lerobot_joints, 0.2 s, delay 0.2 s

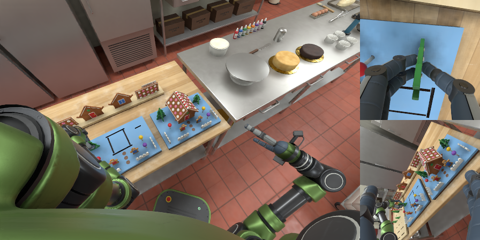R joints 38 -11 128 112 -101 92, 416 -191 1197, 57 74 -36, 22 -56 -80, 126, tips 0 -75 146, 12 74 147, -12 74 147. L joints 66 -2 106 13 -71 160, 270 588 917, -5 -7 -100, 70 71 -8, 3, tips 0 10 145, 12 -11 146, -12 -10 147. Torso joints 733. Base. Camera 97 18 1723, 50 13 -86, 26 -97 0
{"right_j1.pos": 38.1, "right_j2.pos": -11.5, "right_j3.pos": 128.5, "right_j4.pos": 111.8, "right_j5.pos": -101.3, "right_j6.pos": 92.0, "right_grip.pos": 100, "right_thumb_x.pos": 0.0, "right_thumb_y.pos": -74.9, "right_thumb_z.pos": 145.6, "right_index_x.pos": 11.5, "right_index_y.pos": 73.6, "right_index_z.pos": 146.7, "right_middle_x.pos": -11.5, "right_middle_y.pos": 73.7, "right_middle_z.pos": 146.7, "left_j1.pos": 65.7, "left_j2.pos": -2.3, "left_j3.pos": 106.5, "left_j4.pos": 12.9, "left_j5.pos": -71.1, "left_j6.pos": 159.7, "left_grip.pos": 3, "left_thumb_x.pos": 0.0, "left_thumb_y.pos": 10.1, "left_thumb_z.pos": 145.5, "left_index_x.pos": 11.5, "left_index_y.pos": -10.5, "left_index_z.pos": 146.3, "left_middle_x.pos": -11.5, "left_middle_y.pos": -9.9, "left_middle_z.pos": 146.9, "t1.pos": 732.9, "forward.pos": 0.0, "left.pos": 0.0, "turn_left.pos": 0.0}

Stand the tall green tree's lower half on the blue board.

{"right_j1.pos": 38.1, "right_j2.pos": -11.5, "right_j3.pos": 128.5, "right_j4.pos": 111.8, "right_j5.pos": -101.3, "right_j6.pos": 92.0, "right_grip.pos": 100, "right_thumb_x.pos": 0.0, "right_thumb_y.pos": -74.8, "right_thumb_z.pos": 145.6, "right_index_x.pos": 11.5, "right_index_y.pos": 73.6, "right_index_z.pos": 146.8, "right_middle_x.pos": -11.5, "right_middle_y.pos": 73.6, "right_middle_z.pos": 146.8, "left_j1.pos": 65.7, "left_j2.pos": -2.4, "left_j3.pos": 106.5, "left_j4.pos": 12.8, "left_j5.pos": -71.1, "left_j6.pos": 159.7, "left_grip.pos": 7, "left_thumb_x.pos": 0.0, "left_thumb_y.pos": 13.1, "left_thumb_z.pos": 144.5, "left_index_x.pos": 11.5, "left_index_y.pos": -13.6, "left_index_z.pos": 145.3, "left_middle_x.pos": -11.5, "left_middle_y.pos": -12.9, "left_middle_z.pos": 145.9, "t1.pos": 732.9, "forward.pos": -0.1, "left.pos": 0.1, "turn_left.pos": 0.0}
